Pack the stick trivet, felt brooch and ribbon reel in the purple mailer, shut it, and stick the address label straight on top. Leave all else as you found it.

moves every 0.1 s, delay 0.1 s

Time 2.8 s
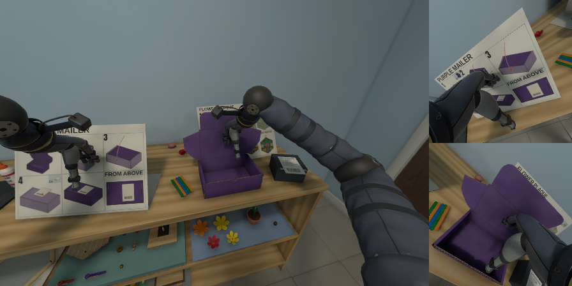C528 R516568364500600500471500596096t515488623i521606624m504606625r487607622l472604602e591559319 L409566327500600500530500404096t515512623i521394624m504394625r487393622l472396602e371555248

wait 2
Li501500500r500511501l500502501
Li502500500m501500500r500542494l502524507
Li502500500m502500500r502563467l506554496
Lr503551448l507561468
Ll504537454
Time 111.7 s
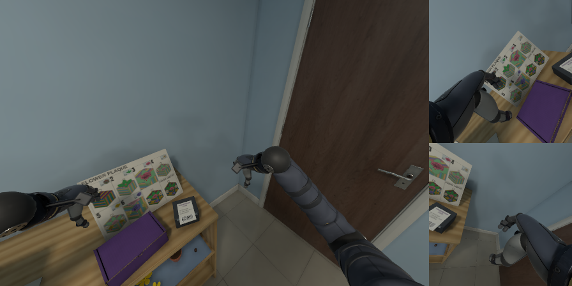C529 R527599358495599516471483594066t515507624i524587625m506587625r490540566l479539559e593608300 L403599319495599516529517406066t515493624i523413625m507413625r490459566l479460559e364568229

B452498544
B464499532
R502504506 B480499518
R502503505 L501503506
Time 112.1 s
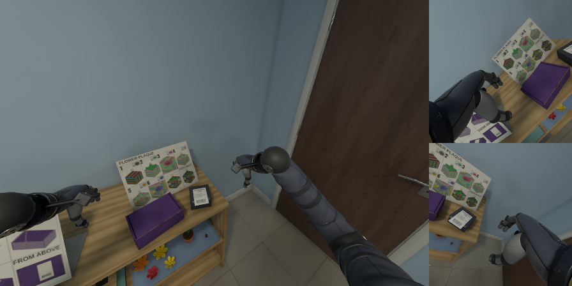C528 R527598358495598517471482594066t515507624i524587625m506587625r490540566l479539559e592608302 L403598320495598517529518406066t515493624i523413625m507413625r490459566l479460559e363568228

hold
hold
hold
hold
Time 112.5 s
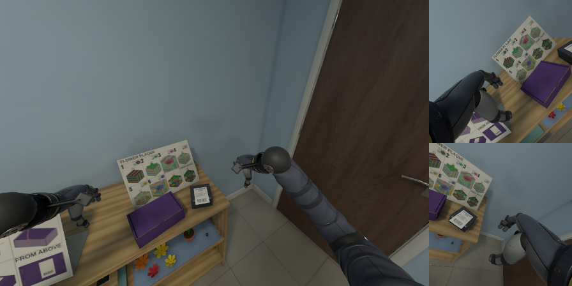C529 R528599358495599516471483594066t515507624i524587625m506587625r490540566l479539559e592608299 L403599320495599516529517406066t515493624i523413625m507413625r490459566l479460559e364568224

R498502498501500500500t500505500i500495500m500496500
R495507501502500501500t500513500i500488500m500488500
R490514502503501501500t500513500i500488500
R486519503505501501500t500511500i500488500m500488500
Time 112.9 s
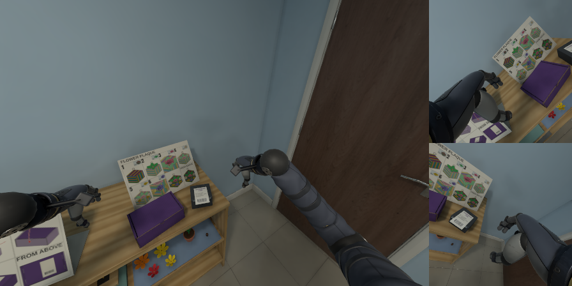C528 R526601358494598519471480594050t515514624i524579625m506580625r490540566l479539559e592609299 L403599320495598517529517406066t515493624i523413625m507413625r490459566l479460559e364568225

R480526503508501502500t501501500i500499500m500499500
R475532502510502503500t501513498i499494499m500494499r500501498l500500498
R472537503511502503500t500503500i500497500m500496500r500501500l500499500
R470541505512502503500t500503500l500500501
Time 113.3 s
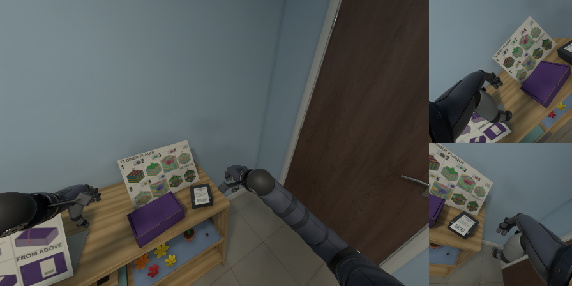C528 R516613360491595530474469591032t515525624i523571625m506572624r490540565l479539559e589616293 L403599320495598516529517406066t515493624i523413625m507413625r490459566l479460559e364568225

R469543505512502503500t500505499i500497500m500498500l500500501
R468542505513502503500t502519495i499491498m500492498r500500497l501501498
R468542504513502503500t500503500i500498500m500498500r500499500l501500500
R469542504512502503500t499492502i501503501m500502501e475520476
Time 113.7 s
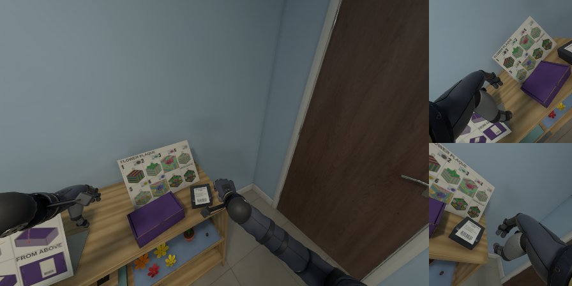C528 R503631363489588547479452585014t516536622i523564624m506565624r490541564l479539558e581627283 L403599320495598516529517406066t515493624i523413625m507413625r490459566l479460559e364568225

R471540504512502503500i501506501r500500502e475517479
R473536504511501503500
R478530503509501503500
R483523503507501502500
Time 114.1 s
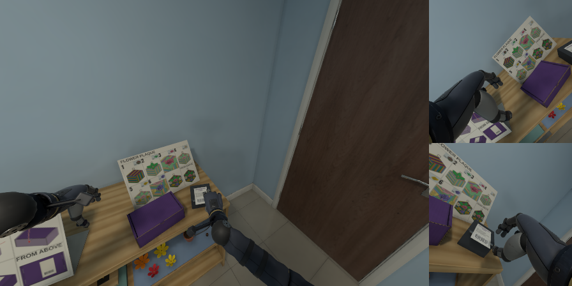C528 R491647365487578561483438576030t515525624i524569625m506569625r490540566l479539560e570635273 L403599320495598516529517406066t515493624i523413625m507413625r490459566l479460559e364568225

R489515502504501501500
R493509500502500501500
R497504500
R500502500501500500500
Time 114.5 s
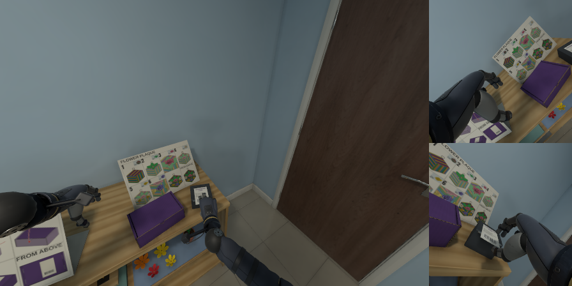C528 R486653366486575565484433573030t515524625i524569625m506569625r490540566l479539560e563638270 L403599320495598516529517406066t515493624i523413625m507413625r490459566l479460559e364568225

hold
hold
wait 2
R501499501
hold
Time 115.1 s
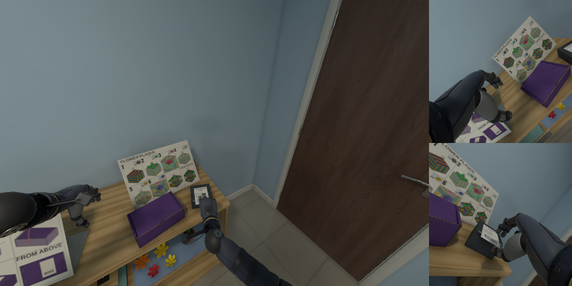C528 R486653366486574566484433572030t515524625i524569625m506569625r490540566l479539560e563638269 L403599320495598516529517406066t515493624i523413625m507413625r490459566l479460559e364568225

hold
hold
R501503501503500501500
R501506503506500501500
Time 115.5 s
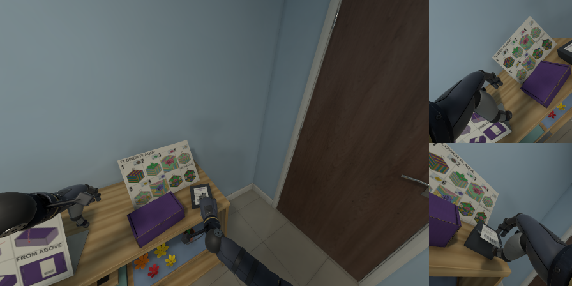C528 R486653366486574566485432572030t515524625i524569625m506569625r490540566l479539560e563638270 L403599320495598516529517406066t515493624i523413625m507413625r490459566l479460559e364568225

R500511505510500502500
R499514507513500503500
R497514508511500503500
R497510510509500502500
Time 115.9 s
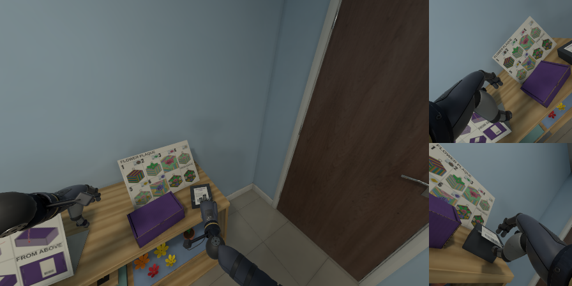C528 R486657369484562577487422561030t515524625i524569625m506569625r490540566l479539560e561639267 L403599320495598516529517406066t515493624i523413625m507413625r490459566l479460559e364568225

R498505513
R498503514
R497500511
R498500507
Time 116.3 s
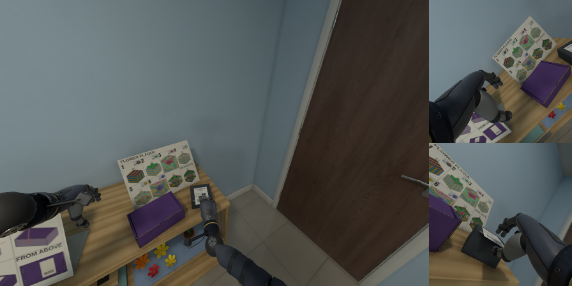C528 R485659375483557580488418556030t515524625i524569625m506569625r490540566l479539560e558637272 L403599320495598516529517406066t515493624i523413625m507413625r490459566l479460559e364568225

hold
hold
Rt500505500i500497500m500496500
Rt500506500i500496500m500495500
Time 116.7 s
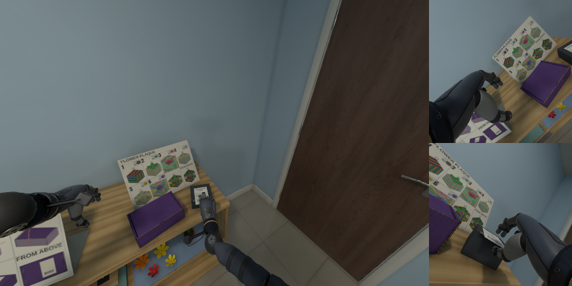C528 R485659376483557580488418556030t515524625i524569625m506569625r490540566l479539560e557637273 L403599320495598516529517406066t515493624i523413625m507413625r490459566l479460559e364568225

Rt500506500i500496500
Rt500505500i500496500m500495500
Rt500504500i500496500m500495500
Rt500505500i500496500m500495500
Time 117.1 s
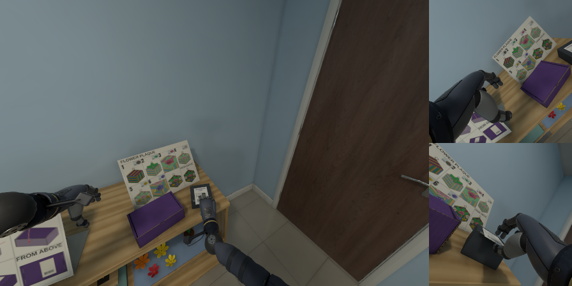C528 R485659376483557580488418556017t515531625i524564625m506563625r490540566l479539560e557637273 L403599320495598516529517406066t515493624i523413625m507413625r490459566l479460559e364568225

Rt500505500i500495500m500495500
Rt500505500i500495500m500495500
Rt500505500i500495500m500495500
Rt500505500i500495500m500495500
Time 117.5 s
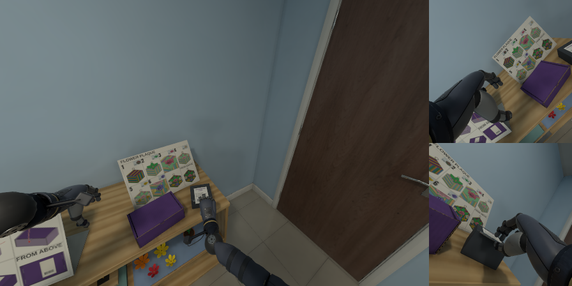C528 R485659376483557580488418556006t515537625i524558625m506557625r490540566l479539560e557637273 L403599320495598516529517406066t515493624i523413625m507413625r490459566l479460559e364568225

Rt500505500i500495500m500495500
Rt500503500i500495500m500499500
Rt501505498i499499499m500498498
Rt501514495i498496498m500494497r500500498l500500498
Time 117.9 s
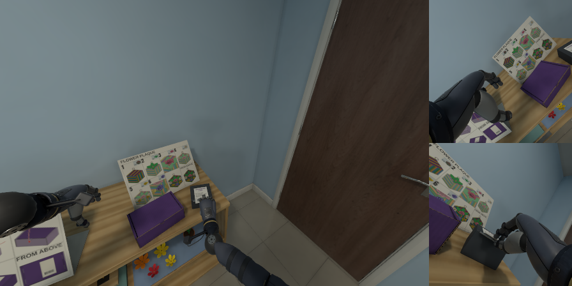C528 R485659376483557580488418556000t515539625i524554626m506554626r490540566l479539560e557637273 L403599320495598517529517406066t515493624i523413625m507413625r490459566l479460559e364568225

Rt502521491i498492496m499490495r500500497l500500497
Rt503522491i498490496m499489495
Rm499489494r500500497l501501497
Rr500500497
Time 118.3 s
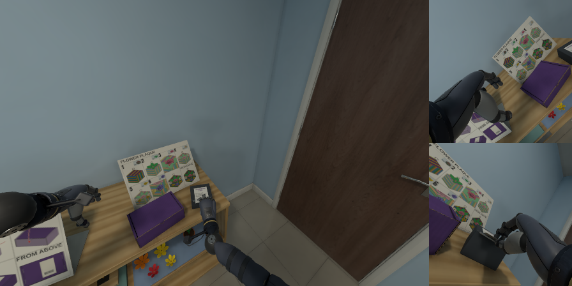C528 R485659376483557580488418556000t515542624i524554625m506554625r490540563l479539557e557637273 L403599320495598516529517406066t515493624i523413625m507413625r490459566l479460559e364568225

Rm500488494l501501498
Rr500500497l500500498
Rt502520491l500500498
L500501501t500495500i500505500m500504500
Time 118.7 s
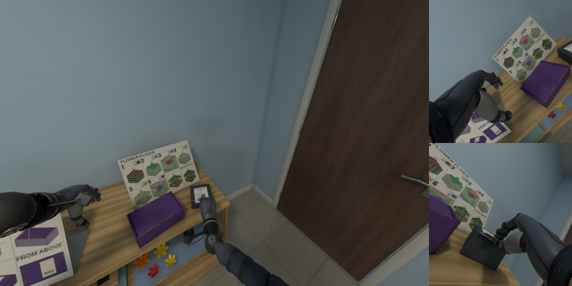C528 R485659376483557580488418556000t516542624i524553625m508554625r490540560l479540554e557637273 L403599320495598516529517406066t515493624i523413625m507413625r490459566l479460559e364568225

R500499499r500501497l500501498 L500503503500501500500t500487500i500513500m500512500
R500496498 L500507505499502500500i500513500m500512500
R500490497 L500513511498503500500t500489500i500512500m500512500
R500483495e508499500 L499519516498504500500t500491500i500504500m500505500
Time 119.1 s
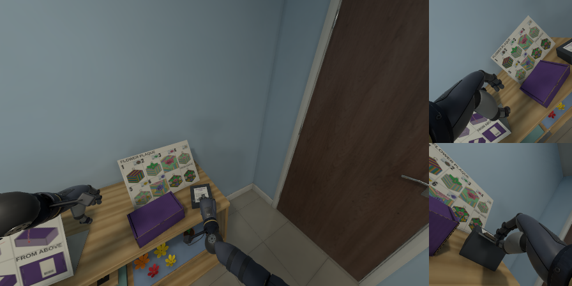C528 R485658376483557580488418556000t516543624i524553625m508553625r490541557l478541552e557637273 L403601321495599515527516405043t515482625i523425625m507424625r490459566l479460559e364569225

R501475494t501519492m497489494r500501499l500501499e510499500 L499525522498506500500t500498500i500504500m500505500
R501470495 L499532528497508499500t500497500i500503500m500504500
R500466494500499500500 L499538533496509499500t500497499i500502500m500503500
R497463494r499502499 L498541536496509499500t501486497i500506499m500506498r500500498l500500499
